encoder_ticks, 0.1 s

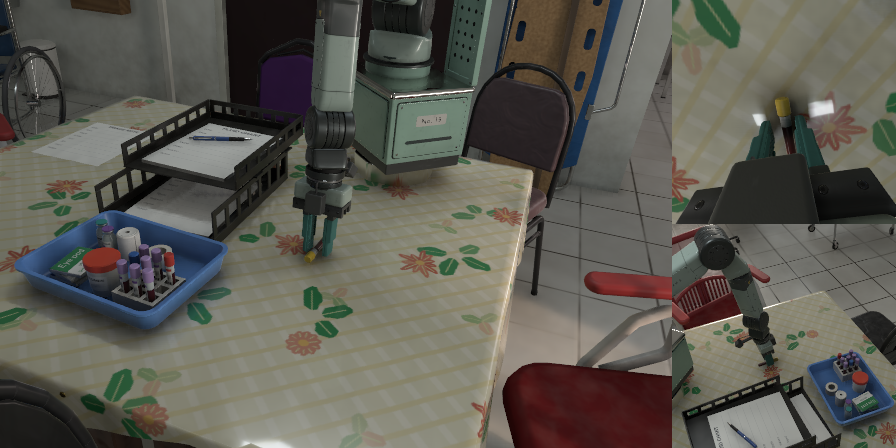R joints -43 57 3 112 -41 4 40, 322 294 767, 10 10 -99, 71 -70 0, 28. Camera 663 1093 1316, -37 -78 -50, -92 40 5
1560,2695,2079,3325,1585,2088,2498,28

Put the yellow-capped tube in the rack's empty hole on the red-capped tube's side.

1687,2738,2250,3222,1572,2321,2446,28
